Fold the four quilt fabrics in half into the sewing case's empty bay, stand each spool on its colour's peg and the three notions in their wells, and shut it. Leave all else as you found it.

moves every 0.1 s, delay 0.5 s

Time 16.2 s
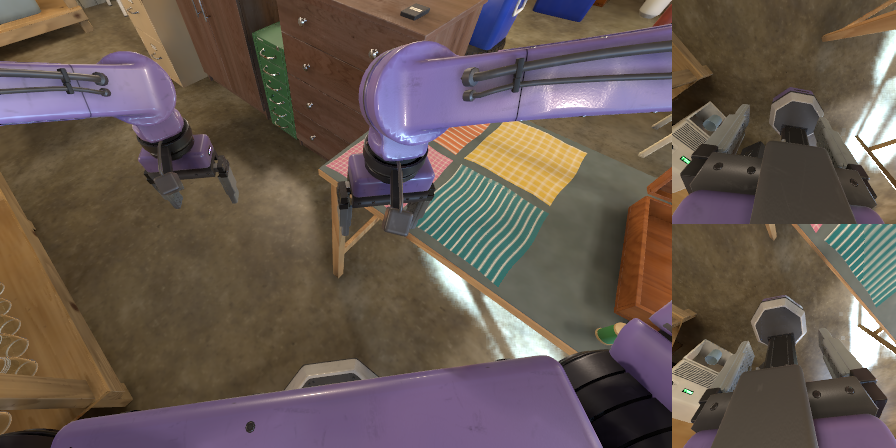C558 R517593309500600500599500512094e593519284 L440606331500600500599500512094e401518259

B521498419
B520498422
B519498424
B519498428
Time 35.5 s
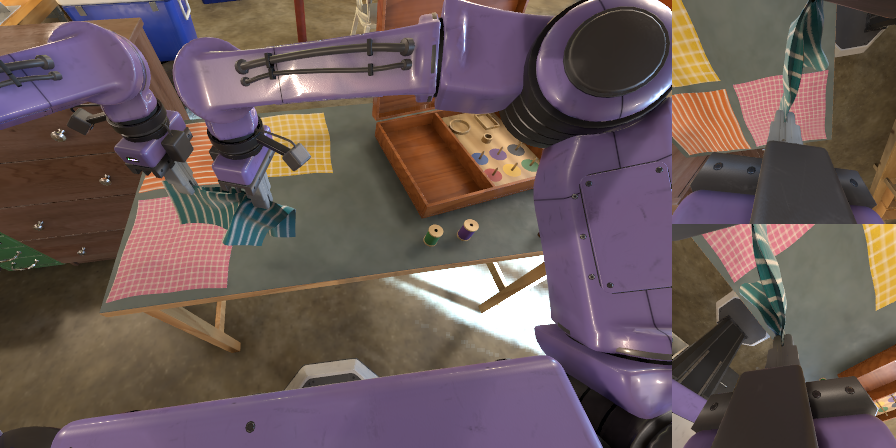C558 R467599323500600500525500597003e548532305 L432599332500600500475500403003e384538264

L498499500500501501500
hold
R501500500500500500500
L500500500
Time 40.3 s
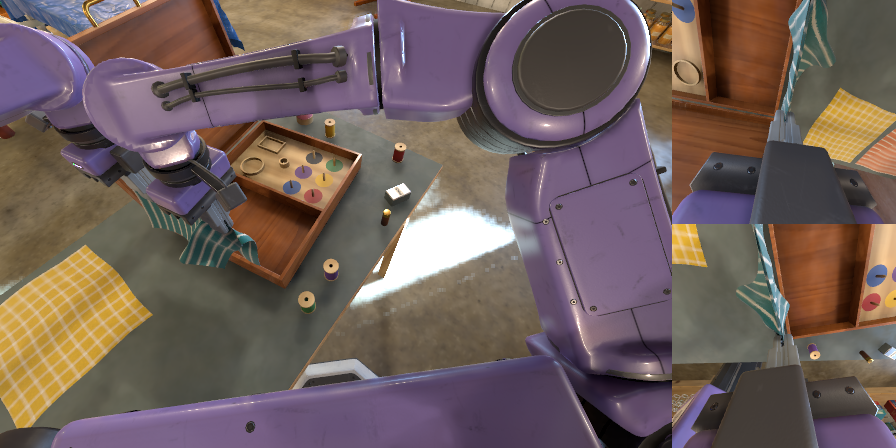C558 R454597311500600500544500590003e536529299 L420597327500600500457500410003e377543256

hold
hold
hold
hold
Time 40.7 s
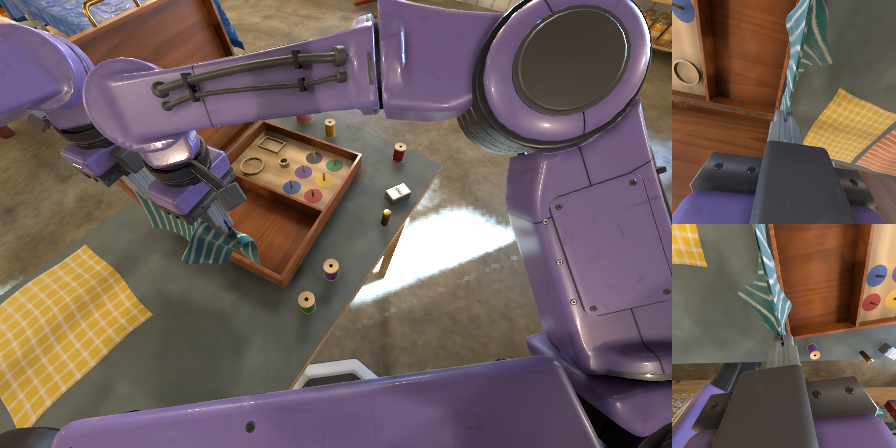C558 R454597311500600500544500590003e537529299 L420597327500600500457500410003e377543256

hold
hold
hold
hold
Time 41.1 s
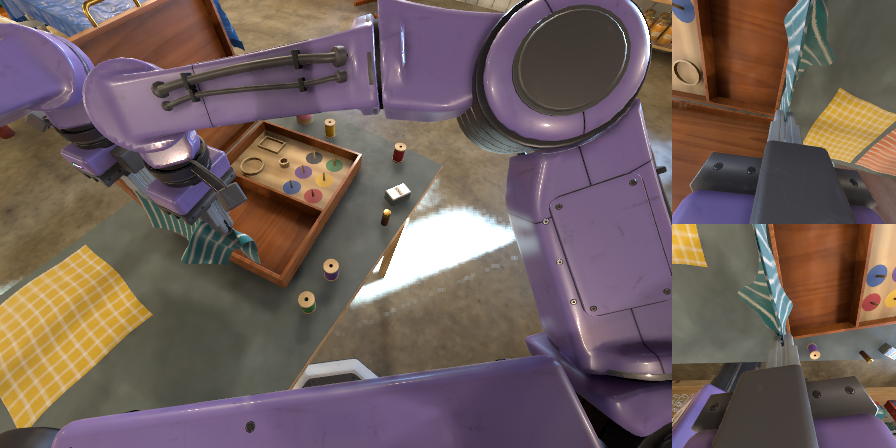C558 R454597311500600500544500590003e537529299 L420597327500600500457500410003e377543256

hold
hold
hold
hold
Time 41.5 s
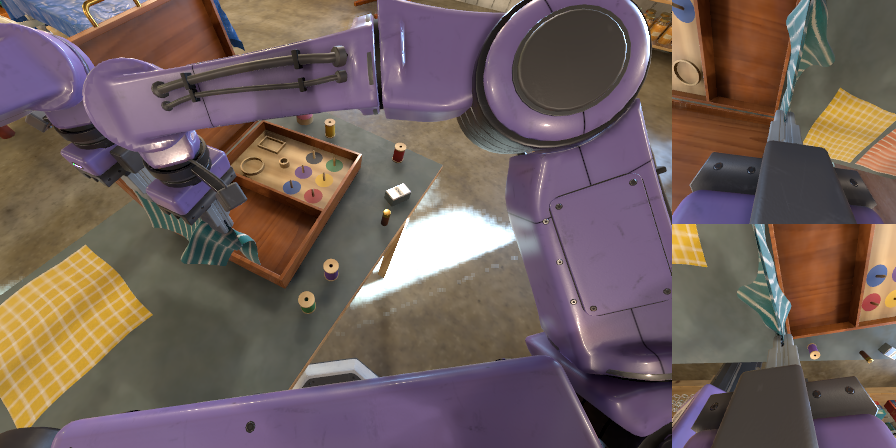C558 R454597311500600500544500590003e537529299 L420597327500600500457500410003e377543256

R501503502 L501503502
R502507503 L503507504500501500500
R504513506500501500500 L504513507
R505517508 L505517510500502500500
R505519510 L506519511
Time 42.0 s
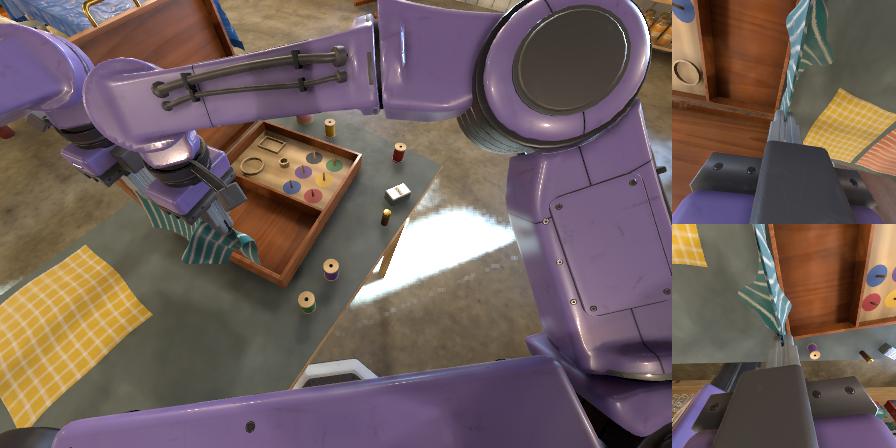C558 R454597311500600500544500590003e537529299 L420597327500600500457500410003e377543256

R506520510500501500500 L507520512500502500500
R506520510 L507520512
R507519511500501500500 L507519513500502500500
R507519512499501501500 L507518513499501501500
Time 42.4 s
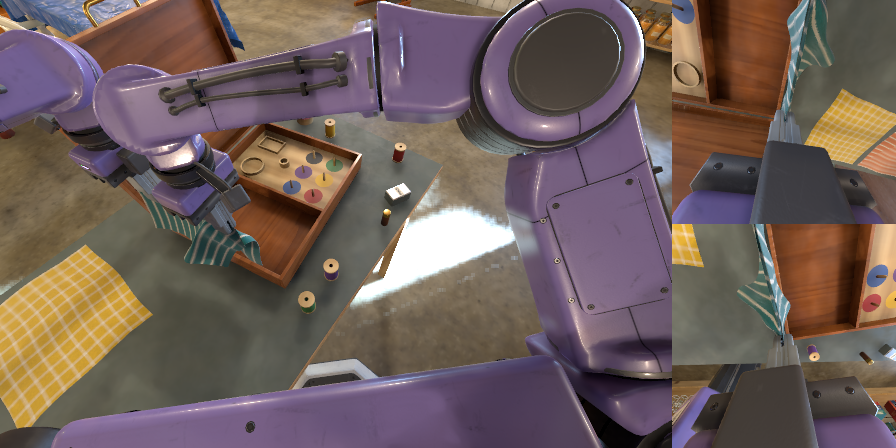C558 R455600313500600500544500590003e537530299 L421600329500600500457500410003e378543257

R507518512497501502500e507514512 L507518513497501502500
R507518513495501502500 L507518513496500502500
R507518513495500502500 L507518513495500502500
R507517514495500503500 L507517513495500502500
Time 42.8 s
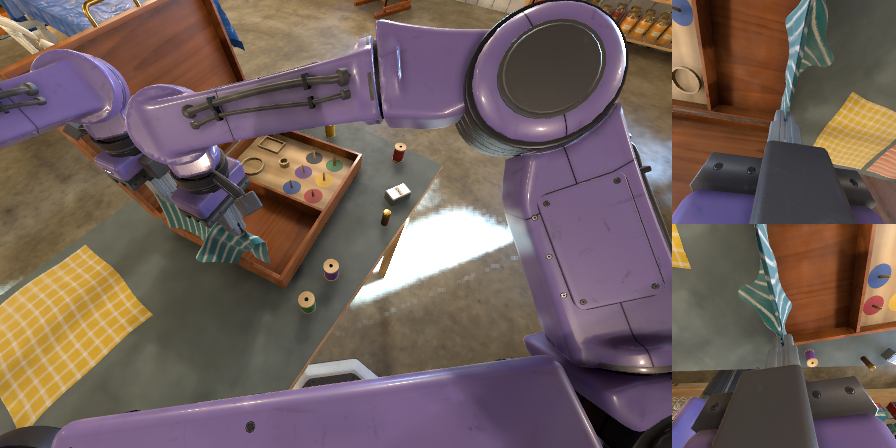C558 R457606316500600500545500589003e537532301 L423606333500600499455499411003e379544261

R507517513495500503500 L507517513495500503500
R507517513495500503500 L507517513496500503500
R508517514495500502500 L507517514496500503500
R508517514495500502500 L507516514496500502500
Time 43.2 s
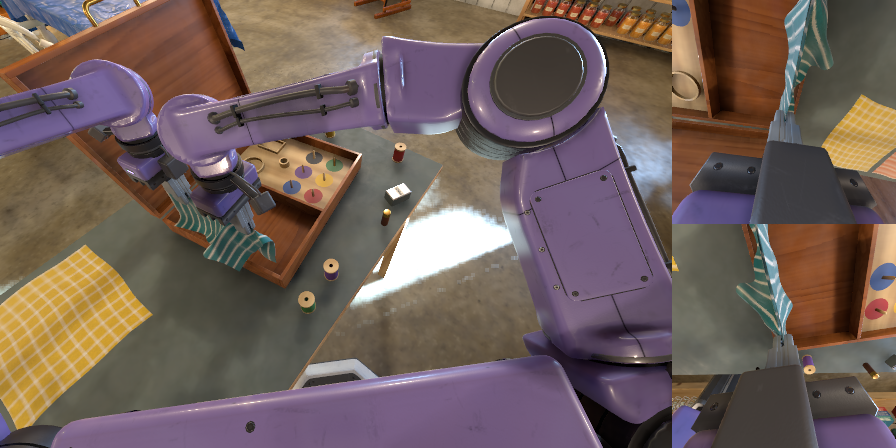C558 R459611319499600497546503589003e539536305 L425611336498600497454496411003e383544268

R507517514495500503500 L507517514495500502500
R507516513495500503500 L507516514495500503500e518510522
R507516514495500503500e508520510 L507516514495500503500
R507516514495500503500 L508516514495500503500
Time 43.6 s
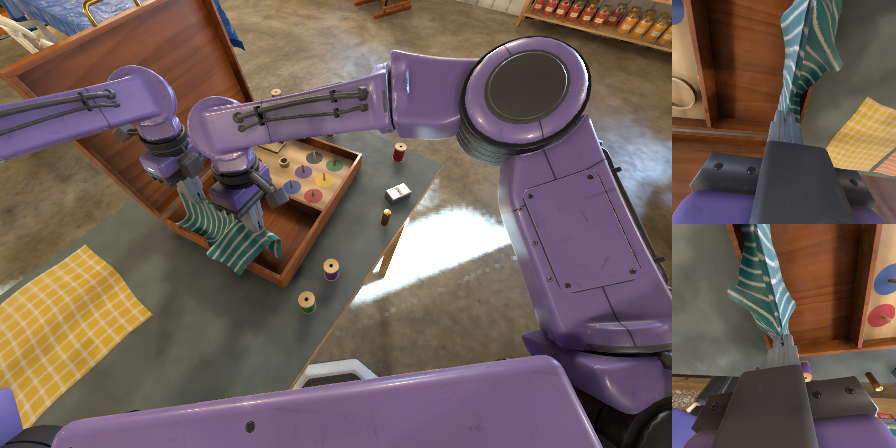C558 R461618324495599491545511589003e542541308 L428618341495599490455489411003e388545275

R508517514494500503500 L508517514494500503500
R508516514494500503500 L508516514494501503500
R508516514493500503500 L507516514494501503500
R507515514493500503500 L507515514494500504500
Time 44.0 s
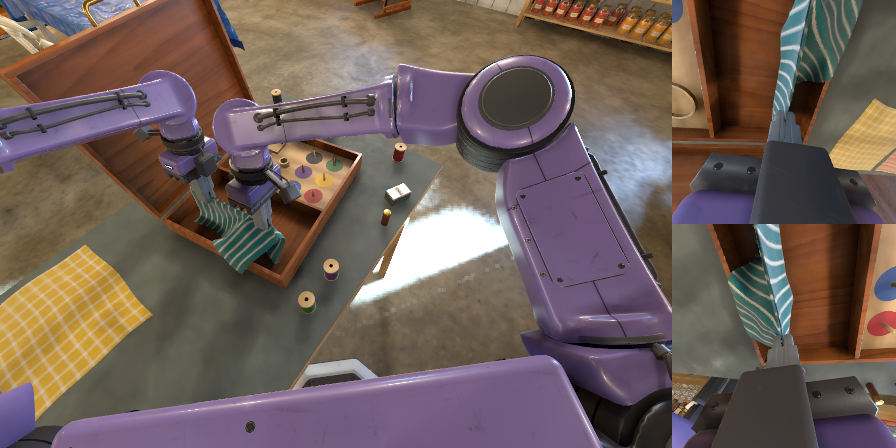C558 R463623329492599485545517588003e544546311 L430623346492599485455483412003e394547282

R507515514493500504500 L507515514493500504500
R507515514493500504500 L507515515493500504500
R508515515493500504500 L508515515493500504500
R508514515493500503500 L508515515494500504500
